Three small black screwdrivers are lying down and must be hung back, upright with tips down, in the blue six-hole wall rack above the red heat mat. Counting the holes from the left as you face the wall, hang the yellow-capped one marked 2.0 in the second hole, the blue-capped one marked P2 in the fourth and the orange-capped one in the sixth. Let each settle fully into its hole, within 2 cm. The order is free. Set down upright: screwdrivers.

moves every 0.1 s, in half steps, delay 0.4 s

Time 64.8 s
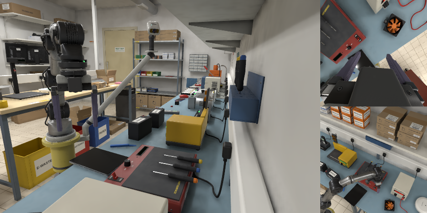C515 R442550374500600500410500457080e401486435

hold
R511502505500496500500
R528506515499492498493
R549512524499486498500
R565516533497480500494
R578518538497476500500
R585518545498474497495
R589520547498472497500
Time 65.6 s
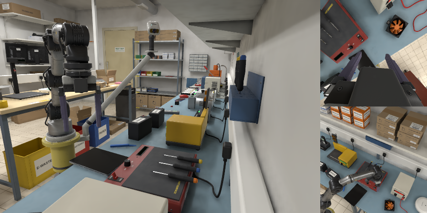C515 R446551376501600499412500453073e402486435

R591522546498472497494
R593522545498474497500
R590522544498474497495
R590524544498472497500
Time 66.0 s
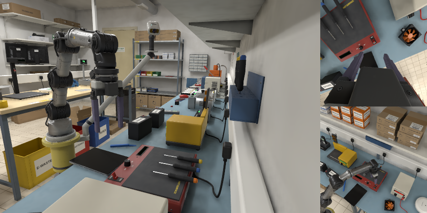C515 R464555385502600498422500437062e410488438

R591526543498472497495
R590530542499474496500
R589534540499476496496
R588538538499476496500
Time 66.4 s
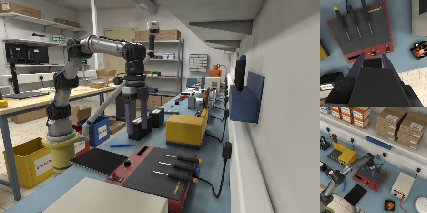C515 R484560395504600496437500423051e421493440

R586542535499476496500
R574546526498482497500
R561550518498486497500
R543542509
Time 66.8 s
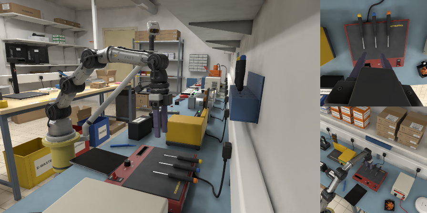C515 R504567404507600496453500412042e434502441

R524532503500496497497
R512520499
hold
R500502497500500500500
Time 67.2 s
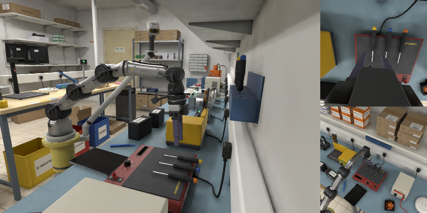C515 R519577410509600496465500406042e446516442

hold
hold
hold
hold
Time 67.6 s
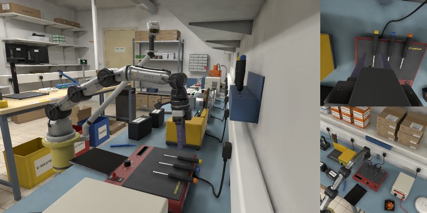C515 R521581410510599496466500406039e449520442

R502520499
R502540496
R502548496
R502542496
R502536496
R502522496
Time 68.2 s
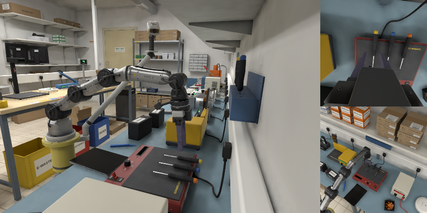C515 R522582409510599496466500406039e449520441

R502510499
hold
R500500500500500500461
hold
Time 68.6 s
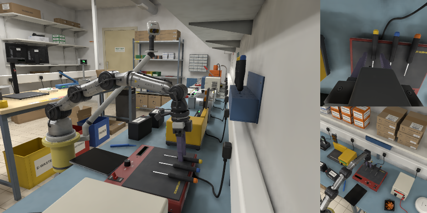C515 R522592408510599497466500406039e450523441

hold
hold
hold
hold
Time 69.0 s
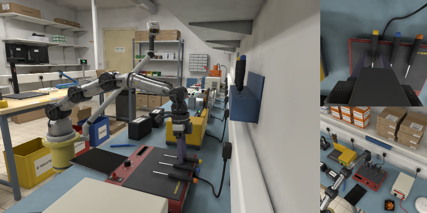C515 R522593408510599497466500406038e450524440

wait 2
R502480499498500494500
R504456499496500488500
R507432500493500480500
R510418500490500475500
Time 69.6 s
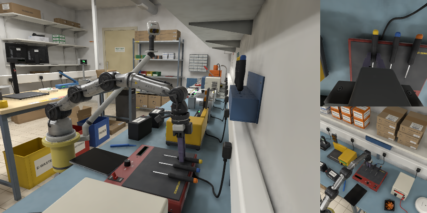C515 R522593408510599497466500406016e450524440

R513406501488500469500
R517406503489502466500
R521406505489502466500
R523410506489502466500
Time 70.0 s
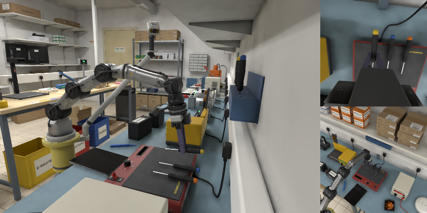C515 R523582408521597493466500406016e445515442

R523412506488502465500
R522414507486502466500
R522416507486502466500
R525414507488502465500
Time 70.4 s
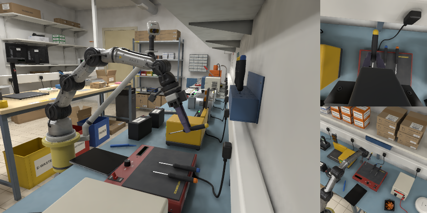C515 R527562409544588484465500406016e434500448

R525416507489502466500
R523416508487500468500
R523414508486498466500
R525416507486498466500
